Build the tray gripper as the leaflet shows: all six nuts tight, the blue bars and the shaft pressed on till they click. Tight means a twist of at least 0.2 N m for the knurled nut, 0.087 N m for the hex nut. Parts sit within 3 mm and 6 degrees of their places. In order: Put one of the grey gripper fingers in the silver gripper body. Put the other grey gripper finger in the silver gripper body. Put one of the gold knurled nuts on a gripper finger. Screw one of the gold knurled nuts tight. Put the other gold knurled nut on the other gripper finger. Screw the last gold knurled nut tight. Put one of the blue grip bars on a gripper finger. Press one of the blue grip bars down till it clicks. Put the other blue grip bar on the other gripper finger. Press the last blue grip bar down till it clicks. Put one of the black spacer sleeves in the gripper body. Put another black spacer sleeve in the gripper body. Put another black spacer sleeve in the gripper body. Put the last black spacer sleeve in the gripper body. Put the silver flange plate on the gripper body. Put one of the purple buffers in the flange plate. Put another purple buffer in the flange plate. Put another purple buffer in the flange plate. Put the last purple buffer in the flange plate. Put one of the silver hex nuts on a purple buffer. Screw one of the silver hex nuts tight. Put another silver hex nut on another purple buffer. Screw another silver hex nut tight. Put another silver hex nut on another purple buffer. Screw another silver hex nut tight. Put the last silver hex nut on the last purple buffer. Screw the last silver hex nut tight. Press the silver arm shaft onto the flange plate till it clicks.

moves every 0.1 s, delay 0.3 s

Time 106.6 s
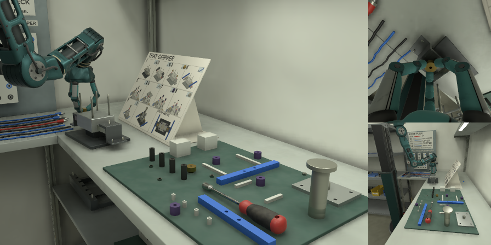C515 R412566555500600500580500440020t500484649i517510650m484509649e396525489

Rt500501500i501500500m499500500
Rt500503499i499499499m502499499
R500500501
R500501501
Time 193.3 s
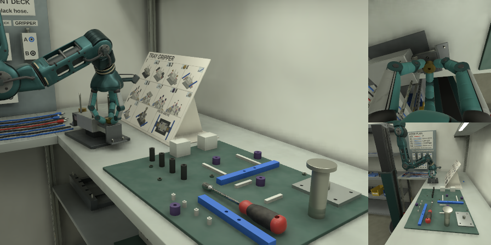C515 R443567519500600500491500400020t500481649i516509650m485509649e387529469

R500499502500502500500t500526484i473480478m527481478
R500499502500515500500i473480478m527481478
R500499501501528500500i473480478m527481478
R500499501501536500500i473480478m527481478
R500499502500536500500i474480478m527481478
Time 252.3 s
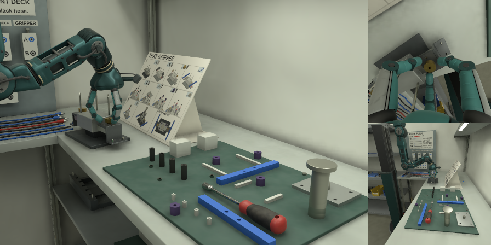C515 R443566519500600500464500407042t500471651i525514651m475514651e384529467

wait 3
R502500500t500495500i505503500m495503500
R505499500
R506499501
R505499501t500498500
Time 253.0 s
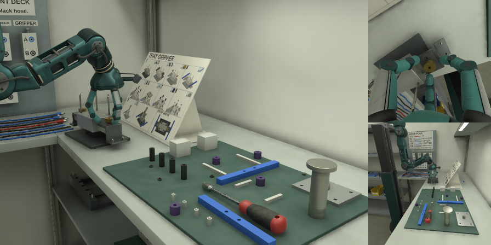C515 R443566519500600500464500407050t500467652i529516652m472516652e384529467

R503500501
R501500500
hold
hold
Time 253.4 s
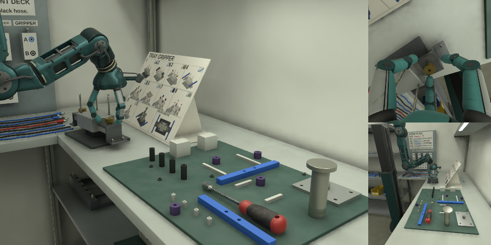C515 R445566520500600500464500407060t500462652i533519652m467519652e386529468

hold
R506500501
R512500503
R511500506
R506500508
R505500510500500500500m503498500
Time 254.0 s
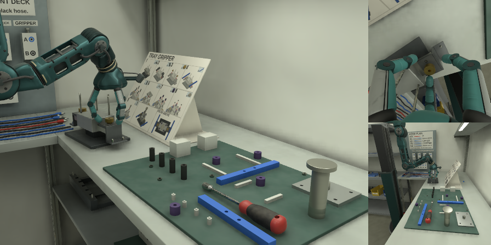C515 R446566520500600500464500407060t500462652i533519652m467519652e387529469

R506500509m504498500
R507500507m505497500
R509499505m507496500
R511500503
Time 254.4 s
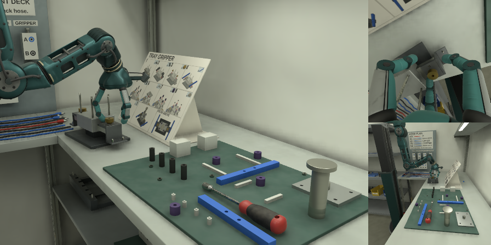C515 R449566523500600500464500407063t500462652i533519652m463521653e390529471

R514500501m509495499
R515500498m509495498
R515500494m508495498
R512500490
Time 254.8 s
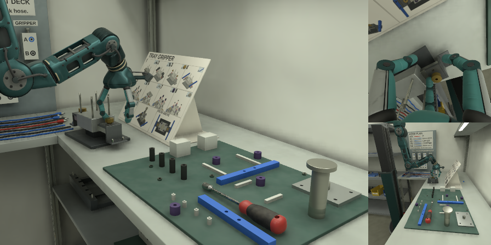C515 R451566525500600500464500407064t500462652i533519652m463522654e393528473

R508500488m502499499
R502500488m497502500
R498500488m495503501
R494500490
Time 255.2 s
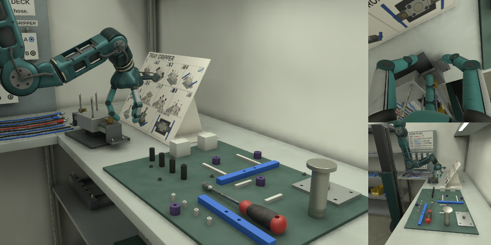C515 R457566524500600500464500407057t500462652i533519652m471517652e397528475

R491500491
R487501493
R486501495m495503501
R486501499m493504501
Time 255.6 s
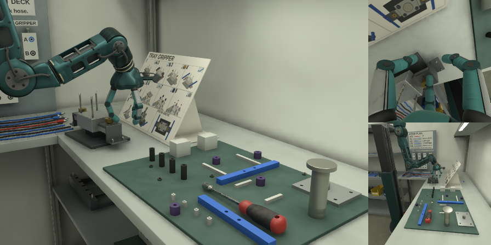C515 R457565519500600500464500407058t500462652i533519652m470518652e395528473

R487501502m491505502
R488501505m490506502
R489501508m489506502
R491501512m489506502
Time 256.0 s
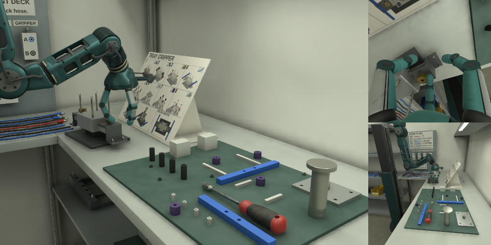C515 R453565516500600500464500407056t500462652i533519652m473516651e391529471

R494500512
R491500507m499501500
R487500501m504498499
R490500497m506497499
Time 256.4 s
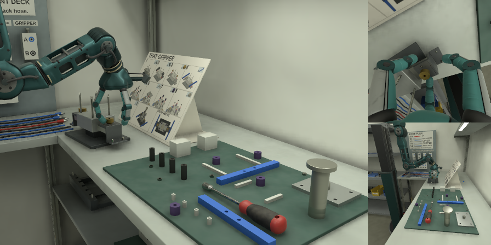C515 R449566518500600500465500406064t500462652i533519652m462522653e389529470

hold
hold
hold
hold
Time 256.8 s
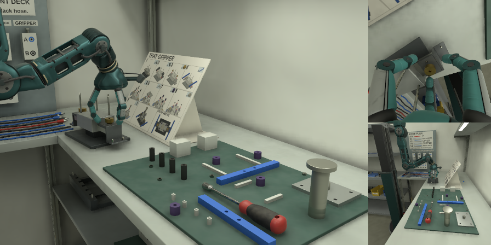C515 R445566520500600500464500407063t500462652i533519652m464521653e386529469

R500500500
R498500499t500505500i495497500m505497500
R496501499t500511500i490494500m510494500
R495502500t500512500i490494500m510494500
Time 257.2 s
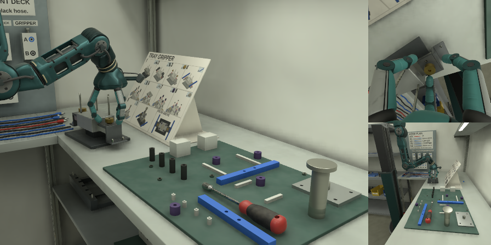C515 R445566520500600500464500407061t500462652i533519652m466519652e386529469

R495502500
R496501500500497500500t500508497i489494496m511494496
R498500500500493500500t500501500i498499500m502499500
R500500499500489500500t500504499i495497498m505497498
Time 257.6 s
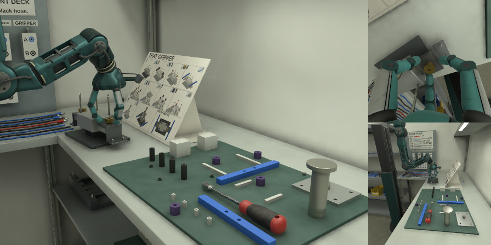C515 R444566519500600500464500407043t500471652i526515653m474515653e385529468

R500500500500486500500t500514495i483490492m517490492
R500500500500486500500t500526487i470483480m530483480
R500500501500487500500i472484480m528484481
R500500500500490500500t500515492i479488487m520488487
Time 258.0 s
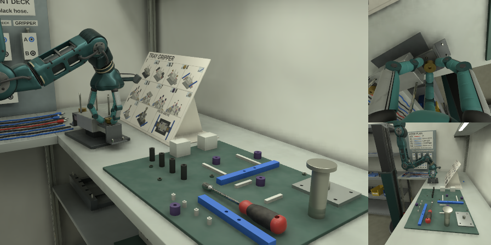C515 R443566519500600500473500404030t500476652i520511651m480512651e385529468

R500499500t500508496i487492493m513492493
Rt500502499i494497498m506497498
Rt500499500i498499499m502499499
hold
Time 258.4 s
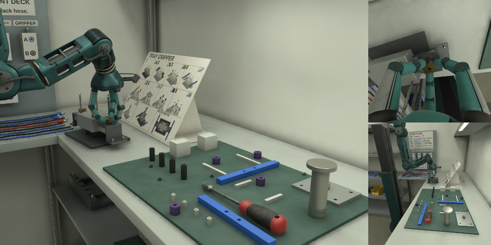C515 R443566519500600500491500400020t500482650i515509650m484509650e387529469

Rt500508497i488493494m512493494
Rt500519490i476486484m525486484
Rt500526484i467481474m533481474
Rt500525484m533481473
R499500500500501500500i468482474
Rt500524485
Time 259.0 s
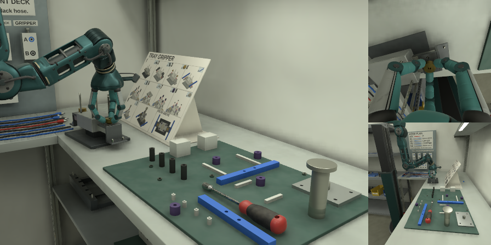C515 R443566519500600500492500400020t500482650i515509650m484509650e387529469

R499499500500508500500t500524486
R499499500500522500500i468483475
R499499500500534500500
R499499500501539500500
R499499500501531500500
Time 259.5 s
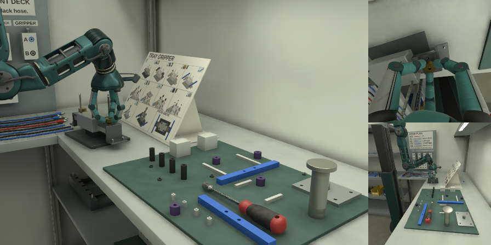C515 R443566519500600500487500401019t500483649i515509650m484509650e387529469

R499499501501516500500i468483474
hold
Ri468483474
Ri468483474
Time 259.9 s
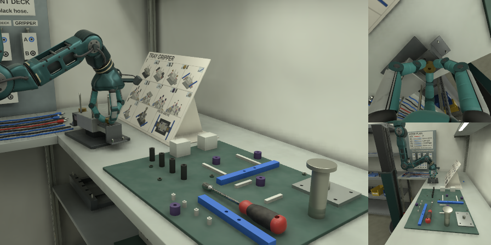C515 R443566519500600500444500417019t500483649i515509650m484509650e383529467

Rt500513494i482491489m519489489
Rt500499500i499500500m501500500
Ri501500500m499500500
Rt500499500i501500500m499501500
Rt500499499i501500499m499501499
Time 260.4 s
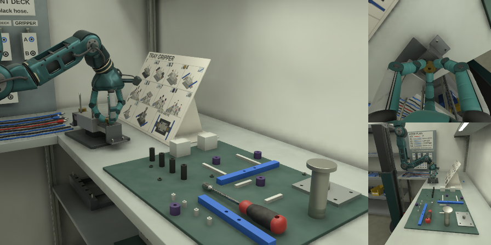C515 R443566519500600500440500420020t500482650i515509650m484509650e383529466

Rt500498500i501501500m498501500
R500500500499491500500t500497500i502501500m497502500
R500500499499477500500m498501500
R500500499500466500500t500499500i501501499
R500500500501462500500t500497501i503502501m498501501
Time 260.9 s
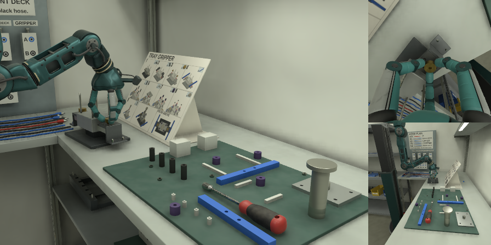C515 R443566520500600501441500419026t500479650i519511650m481511650e383529466

R501500501501470500500t500496502i504502502m496502502
R501500500500484500500t500495502i504503502
R500500500t500496501i503502501m497502501
Rt500497501m498501501
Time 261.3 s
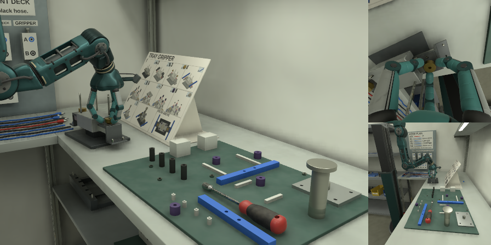C515 R443566519500600500484500401031t500477650i521512651m479512650e386529468

hold
Rt500505501i496497501m504498501
Rt500511500i490494500m509495500
R500500500500501500500t500512500i490494500m511494500
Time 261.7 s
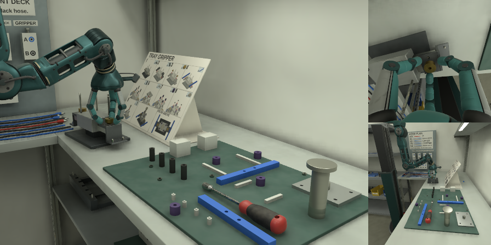C515 R443566520500600500492500400040t500472652i524514652m476514652e388529469

Rt500512500i489494500m511494500
Rt500506497i490494495m510494495
Rt500517489i476486483m524486483
R500501500500508500500t500528480i464479468m536480469
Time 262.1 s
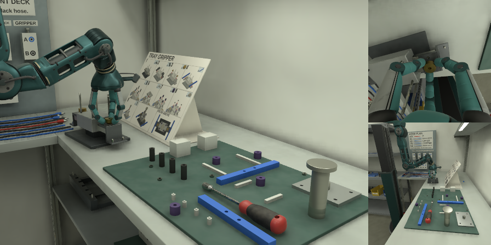C515 R443566519500600500491500400023t500481653i518510653m482510653e388529469

R500500500500523500500t500529480i464479468m535480469
R500499501500534500500i465480470m535480470
R500499501500538500500t500529481
R500498501501530499500
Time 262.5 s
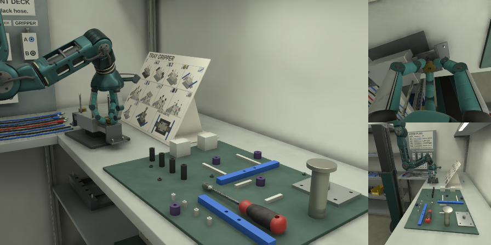C515 R443567519500600500483500401019t500482651i515509652m484509652e387529469

R500498501501516499500
hold
hold
Rt500523487i472483480m528484480
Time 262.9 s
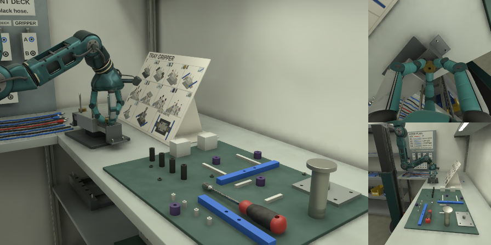C515 R443567519500600500441500419019t500482651i515509651m485509651e383529466

Rt500508497i489494495m510494495
R500499501500499500500t500499500i501500500m499500500
R500499501500496500500t500499500
R500499501499484500500t500498499i501500499m499501499
R500500501499471500500t500498499i501500499m499501499
R501500500500463500500t500497499i502501499m497502499
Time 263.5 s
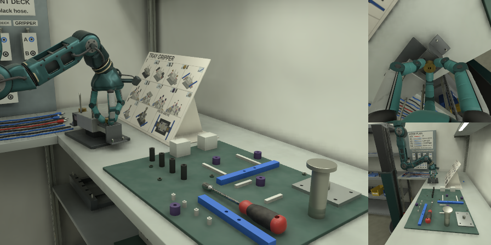C515 R443566519500600501440500420023t500481652i517510652m483510652e383529466

R501500500501463500500m498501500
R501500500501476500500i502501500m498501501
R500500500t500499501i502501501m498501501
hold
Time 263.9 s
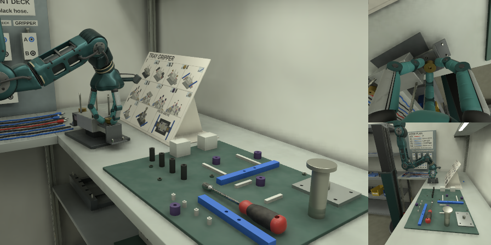C515 R443566519500600500478500403027t500478651i519511652m481511651e385529468

Rt500498501
Rt500500501i498499500m502499500
Rt500506501i493496500m507496500
Rt500511500i490494500m510494500
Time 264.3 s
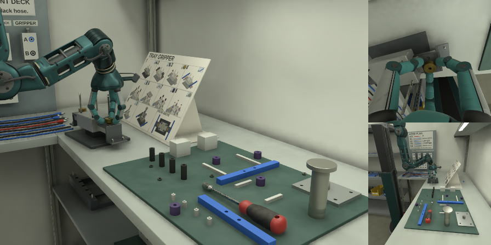C515 R443566520500600501492501400031t500476652i521512652m479512652e387529469

Rt500505500i498499500m502499500
Rt500505496i491495494m510494494
Rt500517489i476486482m524486482
R500500500500503500500t500528481i464479469m536479469
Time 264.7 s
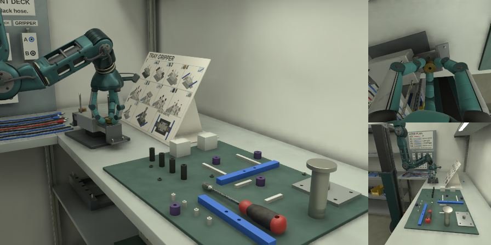C515 R443566520500600501492501400022t500481653i517510654m483510654e387529469

R500499500500516500500t500527482i464479469
R501499500500529500500
R500498499500537500500
R500498499500536500500t500525484
